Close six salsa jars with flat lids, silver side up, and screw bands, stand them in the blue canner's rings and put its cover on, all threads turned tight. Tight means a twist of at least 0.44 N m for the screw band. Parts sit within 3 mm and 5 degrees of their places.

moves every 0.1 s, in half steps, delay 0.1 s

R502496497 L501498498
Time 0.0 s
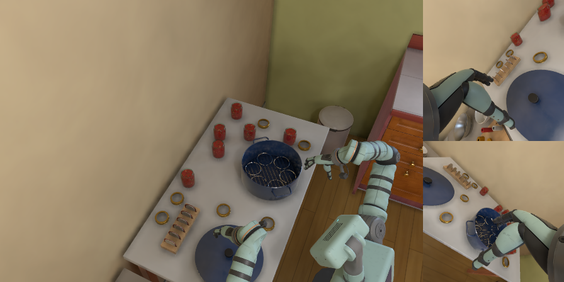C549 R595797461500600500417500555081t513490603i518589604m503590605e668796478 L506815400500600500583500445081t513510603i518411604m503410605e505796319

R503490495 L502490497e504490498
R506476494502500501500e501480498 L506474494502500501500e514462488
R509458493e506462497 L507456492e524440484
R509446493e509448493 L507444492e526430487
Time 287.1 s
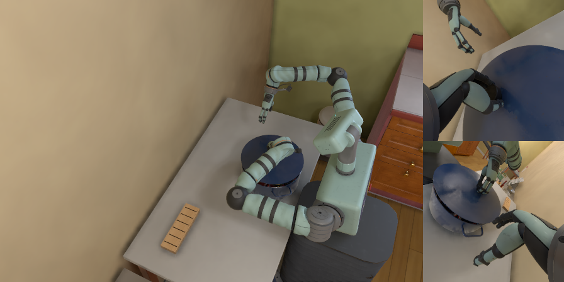C549 R557822566500600500449500414077t512495604i518584605m503584605e639782585 L560835513500600500528500404018t512476604i517444604m503446604e516802437

R501496494 L500494496
R501496491 L500496493
R500496493 L500496493
hold
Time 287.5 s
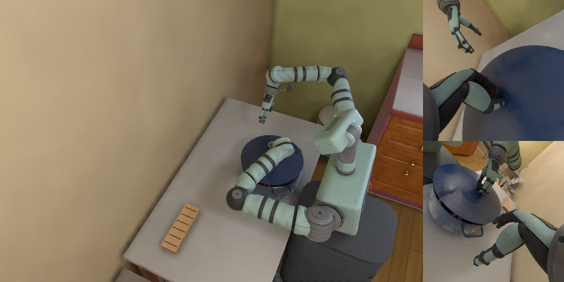C549 R557822565500600500449500414077t512495604i518584605m503584605e639782585 L560835513500600500528500404018t515476604i515444604m503447604e516802436

Lt502465482
hold
L502496497
L502514497
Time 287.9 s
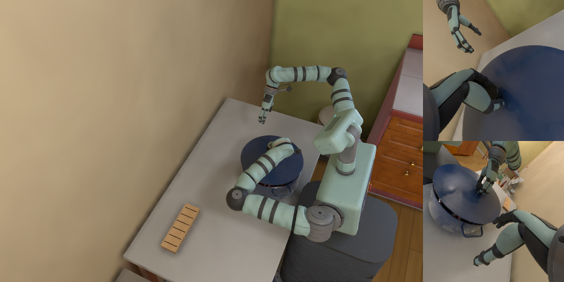C549 R557822565500600500449500414077t512495604i518584605m503584605e639782585 L560836513500600500528500404018t514476604i515444604m503447604e516803436

L502530497
L503528495
L505518496503500499500t501465482
L504506498
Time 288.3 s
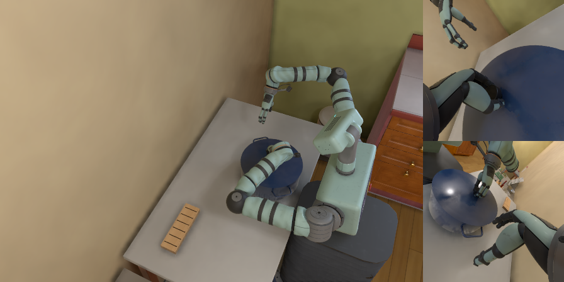C549 R557822565500600500449500414077t512495604i518584605m503584605e639782585 L560842513500600500528500404018t514476604i515444604m503447604e516807436

L502500497500500500500
hold
hold
hold
hold
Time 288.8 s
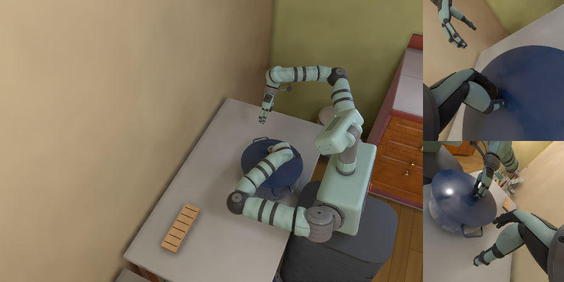C549 R557822565500600500449500414077t512495604i518584605m503584605e639782585 L560842513500600500528500404018t514476603i515444604m503447604e516808435

L501494498t500465482
hold
hold
hold
L502492497
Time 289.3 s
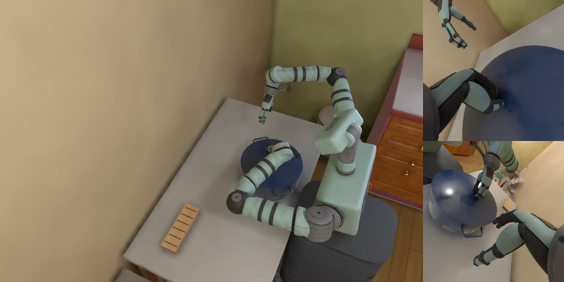C549 R557822565500600500449500414077t512495604i518584605m503584605e639782585 L560842513500600500529500404018t513476603i515444604m503447604e516808436

hold
hold
hold
hold
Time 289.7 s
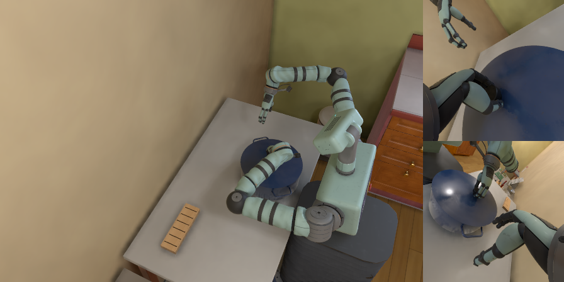C549 R557822565500600500449500414077t512495604i518584605m503584605e639782585 L560842513500600500528500404019t511476603i515444604m503446604e516808436

L502498497t500481493i501513496m501507497
Lt501500500i500501500m500501500
Lt500501500i500499500m500499500
Lt500501500i499499500m500498500
Lt500501500i499499500m500498500
Lt500502500i499498500m500497500
Lt501509500i500490500m500490500
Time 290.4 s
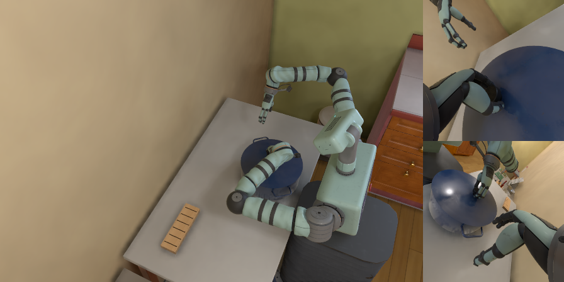C549 R557822565500600500449500414077t512495604i518584605m503584605e639782585 L560842513500600500528500404024t511479603i515442604m502444605e516808436

Lt501517500i501482500m501482500
Lt502519500i502480500
Lt501510500i503485499m501489500
Lt501501500i502499500m501493500
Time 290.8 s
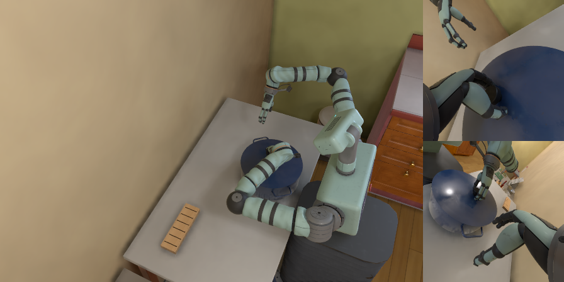C549 R557822565500600500449500414077t512495604i518584605m503584605e639782585 L560842513500600500528500404059t512496604i516422605m503428604e516808436

Lt500497501i501507501
Lm500498501
Lm500502501
Lm500504501
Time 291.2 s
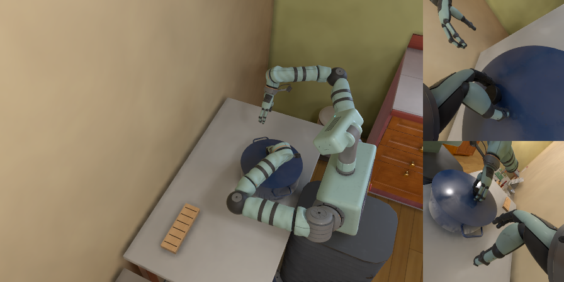C549 R557822565500600500449500414077t512495604i518584605m503584605e639782585 L560842513500600501528500404057t513494605i518427605m504423605e516808436

L500500496
L500490496m500504500
L502472497m499505500
L499446497496504500500m499502500
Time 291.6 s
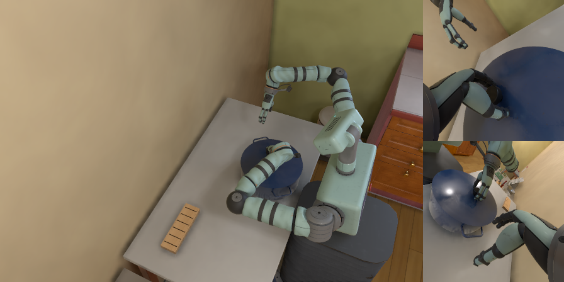C549 R557822565500600500449500414077t512495604i518584605m503584605e639782585 L560840513500600501528501404054t513494605i518427605m504427605e516806436

L493422500491510499500
R502496497 L487408502494512499500m500499500
L485404503500510500500e500454493
L483412502506508501500
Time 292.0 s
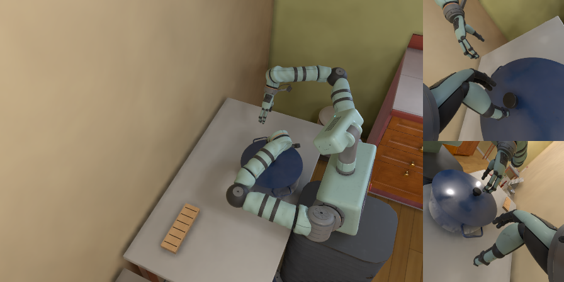C549 R557822565500600500449500414077t512495604i518584605m503584605e639782585 L558822513500600497521497402054t513494605i518427605m503428605e516793435

L486428501506504501500
L488446500
L494460499502500501500
L497476498
